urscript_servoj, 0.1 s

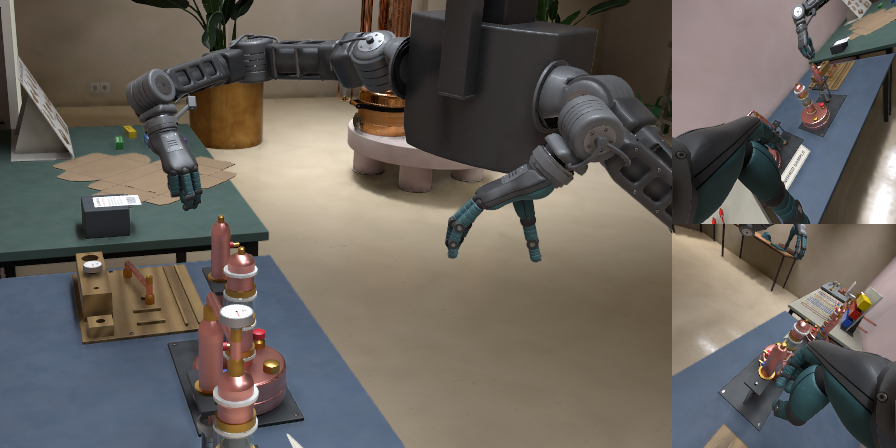R joints 53 80 -57 101 114 -74 -58, 444 -375 300, -13 -4 -99, 26 96 -8, 17, tips 16 32 123, 23 63 124, 6 64 124, -10 40 64. L joints 4 57 16 131 89 -91 -18, 390 300 397, 0 -1 -100, -58 82 0, 96, tips 15 12 123, 21 -106 124, 4 -106 125, -13 -107 122. Torso joints 412. Base. Camera 1390 920 851, -68 -64 -35, -70 71 5
servoj([0.9198, 1.3895, -0.9985, 1.7709, 1.9871, -1.2922, -1.0049]) # right
rq_move(211) # right
set_thumb([0.016, 0.032, 0.123]) # right
set_index([0.023, 0.063, 0.124]) # right
set_middle([0.006, 0.064, 0.124]) # right
set_ring([-0.010, 0.040, 0.064]) # right
servoj([0.0732, 1.0013, 0.2847, 2.2861, 1.5475, -1.5804, -0.3093]) # left
rq_move(0) # left
set_thumb([0.015, 0.012, 0.123]) # left
set_index([0.021, -0.106, 0.124]) # left
set_middle([0.004, -0.106, 0.125]) # left
set_ring([-0.013, -0.107, 0.122]) # left
set_torso([0.412])
set_base([0.000, 0.000, 0.0000])

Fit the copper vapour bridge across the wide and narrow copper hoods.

servoj([0.8758, 1.4458, -1.0162, 1.7635, 1.9635, -1.1973, -0.9206]) # right
rq_move(188) # right
set_thumb([0.015, 0.027, 0.124]) # right
set_index([0.023, 0.067, 0.125]) # right
set_middle([0.006, 0.068, 0.125]) # right
set_ring([-0.010, 0.040, 0.066]) # right
servoj([0.0740, 1.0019, 0.2839, 2.2858, 1.5474, -1.5805, -0.3093]) # left
set_base([0.000, 0.000, 0.0003])
